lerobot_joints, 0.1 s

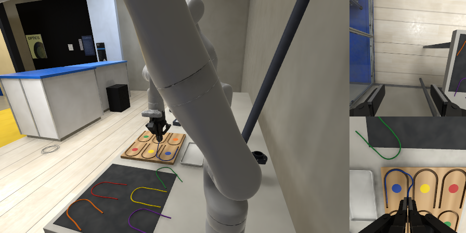R joints 37 27 -4 114 6 42 43, 355 -95 110, -1 -5 -100, 100 -4 -1, 2. L joints -24 27 18 88 -9 67 -137, 446 606 228, 0 0 -100, 0 -100 0, 85. Camera 97 656 524, 21 -91 -36, -98 -21 -4
{"right_j1.pos": 36.9, "right_j2.pos": 27.0, "right_j3.pos": -4.0, "right_j4.pos": 113.7, "right_j5.pos": 5.5, "right_j6.pos": 41.8, "right_j7.pos": 42.8, "right_grip.pos": 2, "left_j1.pos": -24.0, "left_j2.pos": 26.6, "left_j3.pos": 17.8, "left_j4.pos": 87.9, "left_j5.pos": -8.6, "left_j6.pos": 66.8, "left_j7.pos": -136.5, "left_grip.pos": 100}

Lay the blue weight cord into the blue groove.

{"right_j1.pos": 31.5, "right_j2.pos": 27.8, "right_j3.pos": -4.8, "right_j4.pos": 120.3, "right_j5.pos": 5.0, "right_j6.pos": 32.7, "right_j7.pos": 47.5, "right_grip.pos": 0, "left_j1.pos": -24.0, "left_j2.pos": 26.6, "left_j3.pos": 17.9, "left_j4.pos": 87.9, "left_j5.pos": -8.6, "left_j6.pos": 66.8, "left_j7.pos": -136.6, "left_grip.pos": 100}
